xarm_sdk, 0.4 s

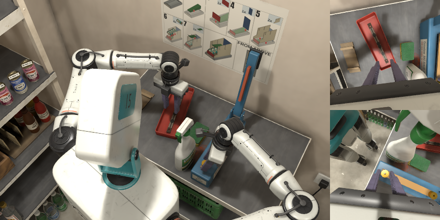R 387 -56 108, -11 23 -97, 90 43 0, 36. L 485 202 130, 0 0 -100, 16 -99 0, 40. Camera -146 -395 1253, 43 43 -79, 67 -74 -4
right.set_servo_cartesian([386.7, -55.6, 107.8, -180.0, -14.8, 115.6])
right.set_gripper_position(237)
left.set_servo_cartesian([485.0, 201.8, 129.7, 179.9, 0.2, 9.1])
left.set_gripper_position(265)

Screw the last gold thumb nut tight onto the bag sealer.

right.set_servo_cartesian([387.5, -54.0, 107.8, -180.3, -14.6, 158.4])
right.set_gripper_position(124)
left.set_servo_cartesian([484.9, 201.9, 129.9, 179.9, 0.3, 9.1])
